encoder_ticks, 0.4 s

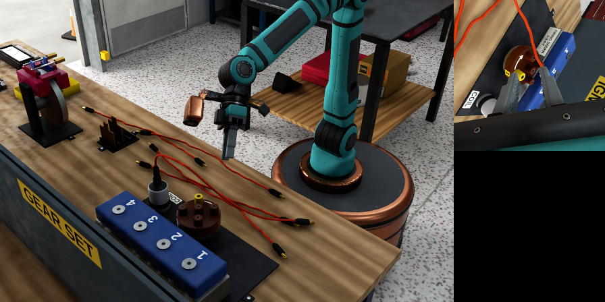R joints -24 0 106 40 39 9, 679 381 188, 38 62 -69, 0 74 67, 30. Camera 1065 1336 929, -30 -76 -58, -93 38 -1
1770,2047,3259,2502,2497,2152,30

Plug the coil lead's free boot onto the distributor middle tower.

1728,2081,3213,2566,2642,1630,30
